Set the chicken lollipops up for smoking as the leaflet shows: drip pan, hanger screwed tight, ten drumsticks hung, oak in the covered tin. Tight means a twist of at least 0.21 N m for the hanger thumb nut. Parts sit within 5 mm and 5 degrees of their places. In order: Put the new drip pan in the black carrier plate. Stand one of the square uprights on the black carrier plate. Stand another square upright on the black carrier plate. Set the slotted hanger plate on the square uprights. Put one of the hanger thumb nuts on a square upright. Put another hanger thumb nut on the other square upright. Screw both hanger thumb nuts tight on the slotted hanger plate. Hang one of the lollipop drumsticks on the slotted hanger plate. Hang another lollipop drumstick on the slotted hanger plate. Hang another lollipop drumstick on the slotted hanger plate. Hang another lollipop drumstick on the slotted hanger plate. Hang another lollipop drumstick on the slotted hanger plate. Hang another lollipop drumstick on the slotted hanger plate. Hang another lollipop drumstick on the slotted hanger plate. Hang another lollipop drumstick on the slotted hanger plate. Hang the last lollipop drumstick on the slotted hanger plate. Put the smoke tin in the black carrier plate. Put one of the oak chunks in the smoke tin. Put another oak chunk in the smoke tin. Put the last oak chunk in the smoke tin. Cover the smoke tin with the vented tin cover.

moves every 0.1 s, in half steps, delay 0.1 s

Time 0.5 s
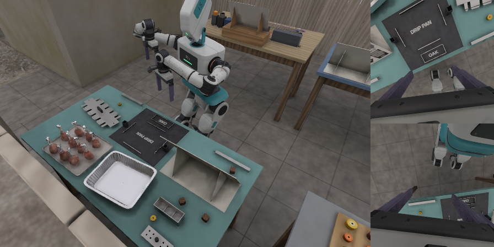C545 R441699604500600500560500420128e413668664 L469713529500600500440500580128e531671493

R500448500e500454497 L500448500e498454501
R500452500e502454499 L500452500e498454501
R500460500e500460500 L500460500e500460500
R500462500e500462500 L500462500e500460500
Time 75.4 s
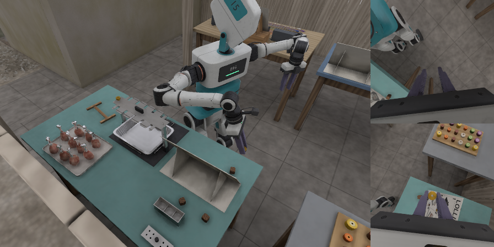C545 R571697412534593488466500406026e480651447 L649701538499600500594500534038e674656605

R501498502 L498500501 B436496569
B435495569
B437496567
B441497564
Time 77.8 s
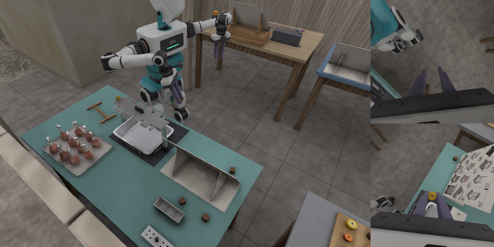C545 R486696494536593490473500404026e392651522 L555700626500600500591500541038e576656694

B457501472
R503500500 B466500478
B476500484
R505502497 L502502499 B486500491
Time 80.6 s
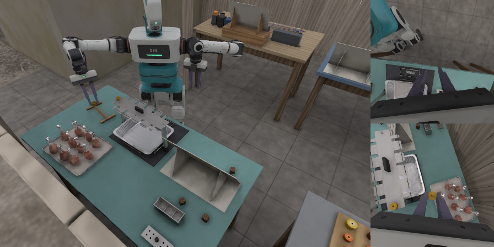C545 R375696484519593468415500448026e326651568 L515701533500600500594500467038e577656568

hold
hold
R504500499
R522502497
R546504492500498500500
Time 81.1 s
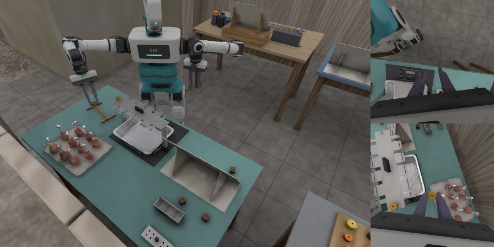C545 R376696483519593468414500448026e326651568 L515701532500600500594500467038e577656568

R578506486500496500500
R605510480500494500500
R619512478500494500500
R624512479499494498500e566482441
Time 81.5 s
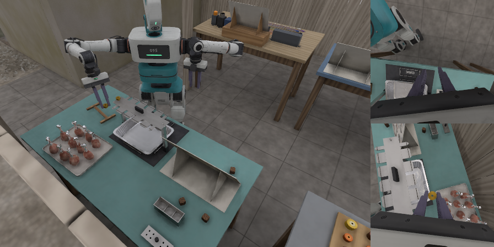C545 R398699480520593470417500445026e337648556 L515701532500600500594500467038e577656568

R626510478
R624510479497494500500
R624512479497494500500
R626512478499494498500
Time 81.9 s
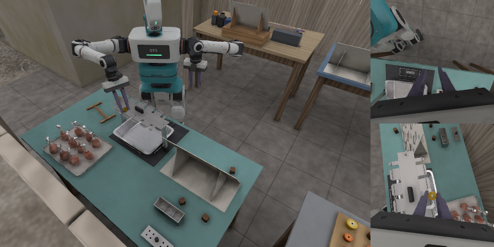C545 R426701475521593470419500442026e355646544 L515701532500600500594500467038e577656568

R626510478499494498500
R624510479499494498500
R620510479499494498500
R613510480
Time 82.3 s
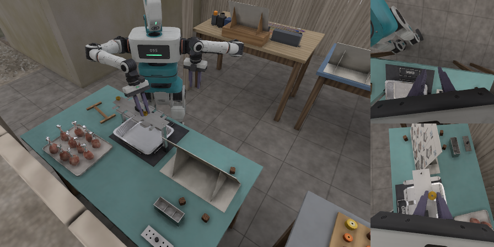C545 R450704471523593472421500438026e373646537 L515701532500600500594500467038e577656568

R586508483497496500500
R558504489
R527500493
hold
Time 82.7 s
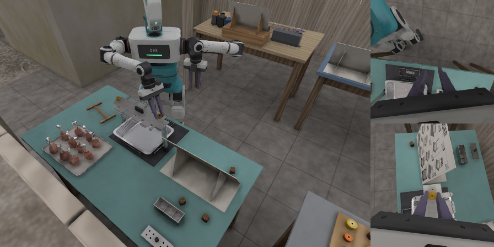C545 R468705468523593472423500436026e392649534 L515701532500600500594500467038e577656568

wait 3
R500500500
hold
hold
R509506489
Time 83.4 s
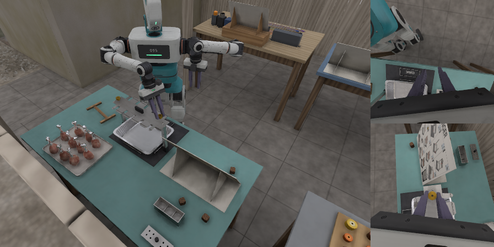C545 R468705468524593471423500436026e393649534 L515701532500600500594500467038e577656568

R517514479
R517518479
R513518484
R506510491
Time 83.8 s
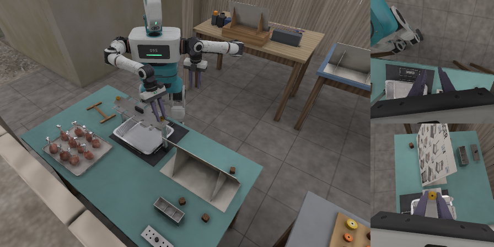C545 R471708464524593472423500436026e400652534 L515701532500600500594500467038e577656568

R502504496
hold
hold
hold
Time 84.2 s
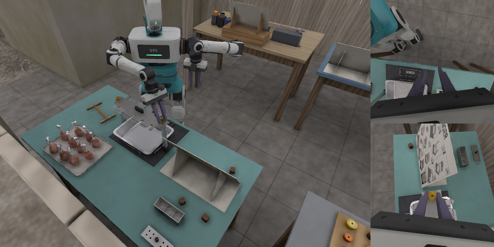C545 R471709463524593471423500436026e401653534 L515701532500600500594500467038e577656568

R500504500
R500508500
R500510500
R500510500
R500512500
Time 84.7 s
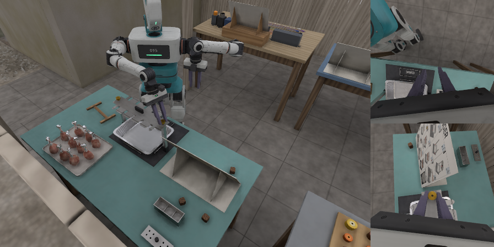C545 R471711463524593471423500436026e400654534 L515701532500600500594500467038e577656568

R500508500
R498504501
hold
hold
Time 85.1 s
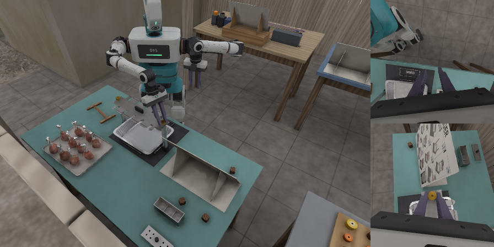C545 R471712463524593471423500436026e400654533 L515701533500600500594500467038e577656568

R500500500500500500500
hold
hold
hold
R500500500500500500520 L500500500500500500508
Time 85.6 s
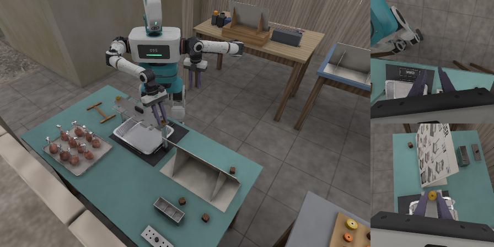C545 R471712463524593471423500436026e399654533 L515701533500600500594500467038e577656568

hold
hold
hold
L499500498
R496486505 L491500487500488500500
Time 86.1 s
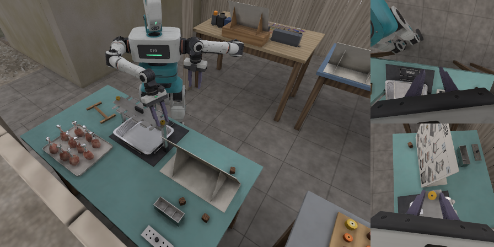C545 R471712463524593471423500436046e399654533 L515701532500600500594500467046e577656568

R492468510 L481500469500472500500
R488462514500494503500 L465502446500448500500
R483468514499486506500 L453502426500428500500
R472476522498468511500 L444502413500418500500
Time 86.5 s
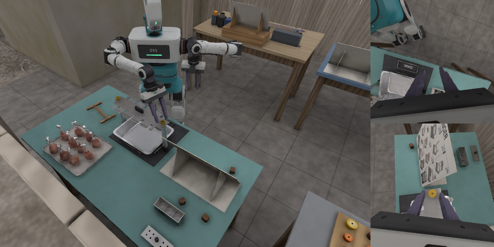C545 R469707465524593471424499435046e397651534 L511701526500600501599500489046e573654562

R453484533497446517500 L441504409499412498500
R439490545495430521500 L439504406497410500500e429476440
R429494552493420525500 L438502404497410500500e422476445
R424498556491414526500 L438502404497410500500e416482447
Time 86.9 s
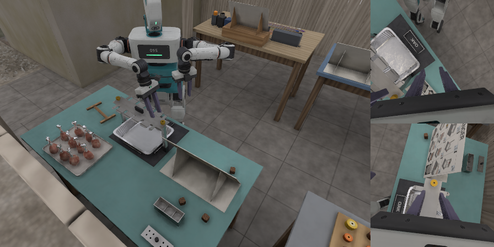C545 R458702473522595477461487409046e382647535 L496702504500600501581499559046e554649544

R423500554494414526500 L439502403497410500500e409488451
R420502554494414526500 L439502403497410500500e404490457
R420502556494414526500 L442502407497410500500
R423500554496420522500 L446504416497418500500
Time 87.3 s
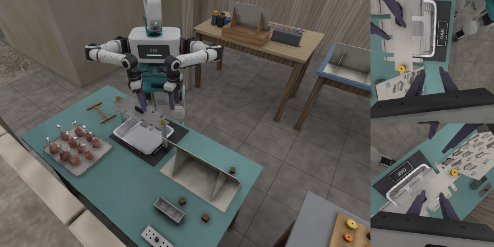C545 R443702484517597483519480404046e370647537 L484702485500600501533499594046e538647536

R430500549500428517500 L453504426497430500500
R433502547501428516500 L460502433497440500500
R428502551503422515500 L466500445496450501500
R424502556505414514500 L475500461496464501500
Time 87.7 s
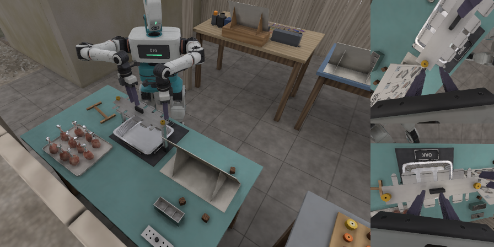C545 R425702496511599489577485438046e353649543 L473703467500600502474499597046e508649530

R423502557505412514500 L488500479497482500500
R423502554503412515500e448506534
R425500553503414515500e452504536
R430500549504422512500e458506534
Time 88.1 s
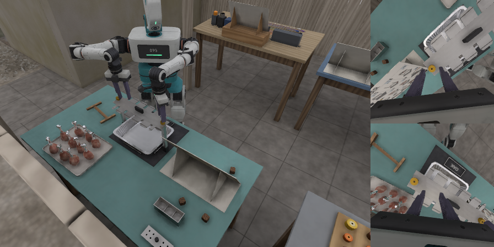C545 R408703508506600497600494499046e341651551 L471703464500600500462500593046e502650530

R444500539504442509500
R463500524503462508500
R484500511502482503500
hold
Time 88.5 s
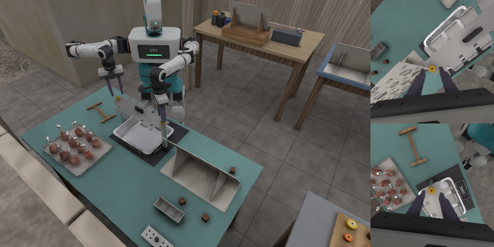C545 R398702515501600499593500536046e336652555 L470703464500600500463500593046e502650530

R500502500501500502500
hold
R500500500
hold
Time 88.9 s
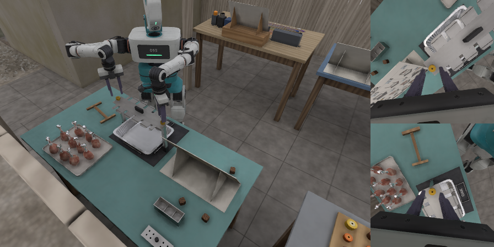C545 R397703516500600500593500538046e336652555 L471703464500600500463500593046e502650530

hold
R500508500500484500500 L500508500500484500500
R500516500500466500500 L500516500500466500500
R500524500500454500500 L499524498500454500500
R500530500500452500500 L499530498500452500500
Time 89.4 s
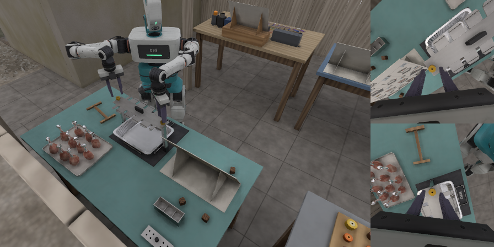C545 R397704516500600500587500549046e336654555 L471704464500600500451500587046e503650530

R498536501500468500500 L500536500500466500500
R500536500500486500500 L500536500500484500500
R500524500 L500522500
hold
